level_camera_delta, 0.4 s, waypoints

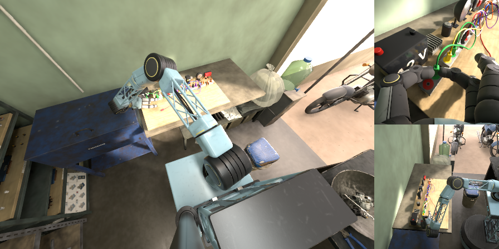R -337 795 735, 49 49 72, 84 -4 -54, 5, tips 0 -17 157, 30 93 177, 0 12 160, -30 93 177. Camera 856, 0 86 51, 100 0 0

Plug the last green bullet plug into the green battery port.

R500504500500500500495t500516490i500502500m500473480r500502500
